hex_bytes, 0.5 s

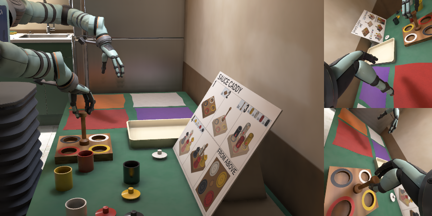R -250 349 1077, 5 100 7, 56 -9 83, 27, tips 13 20 105, 18 61 105, 3 59 105. L -198 282 1380, 0 100 0, -75 0 66, 81, tips 13 10 103, 18 -89 104, 3 -89 105. Base. Camera 483, 0 29 96, 100 -1 0

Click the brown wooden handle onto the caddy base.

800800800800800800B9A8017E28017FF7B980D8007EB805800800800800800800000800800800800800800800800800800800800
